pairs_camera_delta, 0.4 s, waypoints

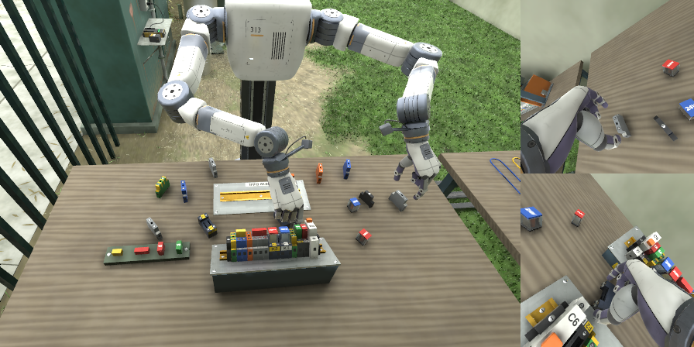R 78 118 812, -5 68 73, 44 67 -60, 44, tips 15 6 124, 15 87 125, 6 43 74, -10 40 66, -22 39 60. L 424 37 827, -5 69 72, -43 -67 61, 41, tips 15 -9 124, 15 -85 125, 6 -43 75, -10 -40 66, -21 -39 59. Base. Camera 693, 5 -69 -72

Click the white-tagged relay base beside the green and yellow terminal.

R: position x=+0 y=+7 z=+8 rotation rx=-0.1 ry=+0.0 rz=+0.0 grip=-12 thumb thumb_x=+0 thumb_y=+7 thumb_z=+0 index index_x=+0 index_y=-10 index_z=+0 middle middle_x=+0 middle_y=+0 middle_z=+0 ring ring_x=+0 ring_y=+0 ring_z=-1 little little_x=+0 little_y=+0 little_z=+0 | L: position x=+0 y=+0 z=+0 grip=-1 thumb thumb_x=+0 thumb_y=-1 thumb_z=+0 index index_x=+0 index_y=+0 index_z=+0 middle middle_x=+0 middle_y=+0 middle_z=+0 ring ring_x=+0 ring_y=+0 ring_z=+0 little little_x=+0 little_y=+1 little_z=+0 | base forward=+0 left=+0 turn_left=+0.0
